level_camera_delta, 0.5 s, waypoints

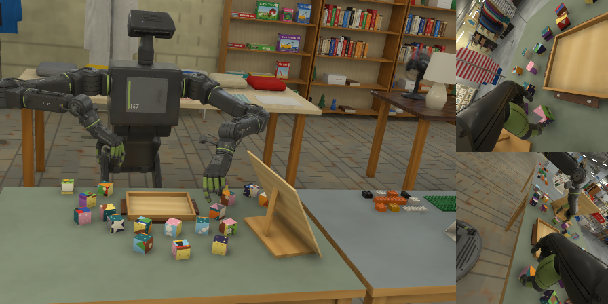R -351 639 1615, -1 100 -1, 100 1 -4, 33, tips 15 14 124, 15 80 125, 6 44 75, -10 40 66, -21 39 60. L 28 668 1479, 17 98 -10, 50 0 87, 33, tips 15 -14 124, 16 -80 125, 6 -44 74, -10 -40 66, -21 -39 59. Base. Camera 742, 4 33 94, 99 -11 0

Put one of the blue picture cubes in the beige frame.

R501500501t500500500i500500500m500500500r500500500l500500500 L502505499499501500501t500499500i500500500m500500500r500500500l500500500 B500500500
